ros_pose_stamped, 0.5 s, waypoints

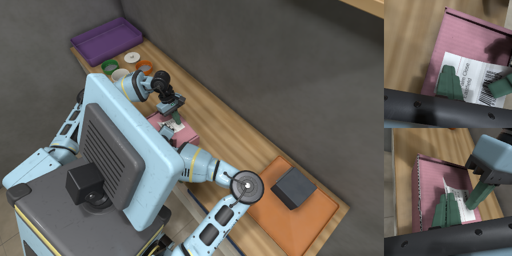R 480 102 115, 65 53 -54, 73 -23 65, 0. L 555 80 95, -10 -41 -90, -97 23 0, 0. Base. Camera 172 -279 890, 42 31 -85, 58 -82 -1
right_pose: {position: {x: 0.4802, y: 0.1020, z: 0.1154}, orientation: {x: 0.626, y: 0.617, z: 0.475, w: 0.048}}
right_gripper: {position: 0.0003}
left_pose: {position: {x: 0.5549, y: 0.0796, z: 0.0954}, orientation: {x: 0.604, y: -0.767, z: 0.136, w: 0.171}}
left_gripper: {position: 0.0000}
base: {forward: 0.0000, left: 0.0000, turn_left: 0.000}

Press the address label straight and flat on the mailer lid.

right_pose: {position: {x: 0.4748, y: 0.1042, z: 0.1195}, orientation: {x: 0.626, y: 0.615, z: 0.477, w: 0.045}}
right_gripper: {position: 0.0123}
left_pose: {position: {x: 0.5550, y: 0.0795, z: 0.0894}, orientation: {x: 0.604, y: -0.767, z: 0.131, w: 0.171}}
left_gripper: {position: 0.0007}
